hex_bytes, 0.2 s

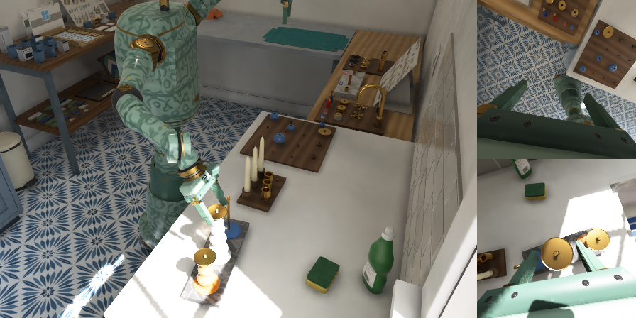R -55 740 784, 46 87 -20, -40 -1 -92, 73. L 219 511 1796, 1 100 0, -23 0 -97, 110. Base. Camera 945, 0 59 81, 100 -1 0

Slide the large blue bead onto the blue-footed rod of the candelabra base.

7F77E46EB80080080069F800800800800800800000800800800
